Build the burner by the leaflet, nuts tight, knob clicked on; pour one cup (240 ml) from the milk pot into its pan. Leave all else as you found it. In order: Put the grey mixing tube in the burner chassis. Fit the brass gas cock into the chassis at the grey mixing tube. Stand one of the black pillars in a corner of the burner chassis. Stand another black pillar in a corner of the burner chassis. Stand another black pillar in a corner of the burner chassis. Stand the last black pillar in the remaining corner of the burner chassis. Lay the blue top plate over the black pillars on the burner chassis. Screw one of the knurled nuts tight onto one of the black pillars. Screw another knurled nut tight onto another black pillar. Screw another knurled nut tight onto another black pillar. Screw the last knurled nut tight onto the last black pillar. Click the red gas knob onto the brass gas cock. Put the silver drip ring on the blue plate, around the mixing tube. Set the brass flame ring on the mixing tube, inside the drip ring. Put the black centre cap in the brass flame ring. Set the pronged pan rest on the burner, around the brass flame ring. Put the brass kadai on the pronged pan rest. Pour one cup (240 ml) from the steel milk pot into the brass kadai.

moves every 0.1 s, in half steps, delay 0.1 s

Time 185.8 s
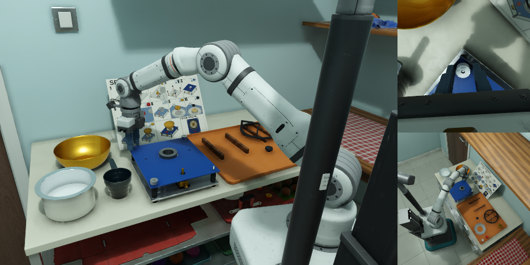C525 R441627491500600499534501594032e513536442

R500500500500432500500
R500500500500396500500
R500498500499382502500
R500498500500382500500
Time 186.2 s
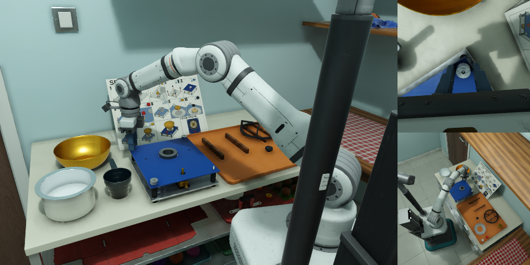C525 R441627491500600500495500600032e513536442

R502500501500382500500
R500500500498382499500
R500500500497380501500
R500500500497380501500
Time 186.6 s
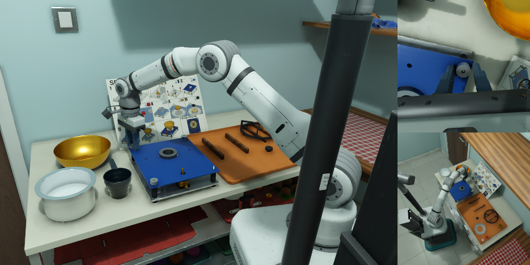C525 R441627491500600500423500564032e513536442

R500500500500382500500
R500498500500382500500
R500500500500382500500
R500498500498380499500
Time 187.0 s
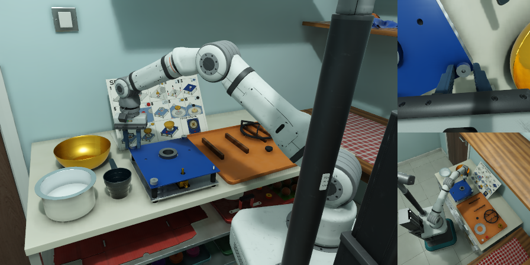C525 R441627491500600500401500487032e513536442

R500500500498380499500
R498500499498382499500
R500500500499382502500
R501498498499382502500
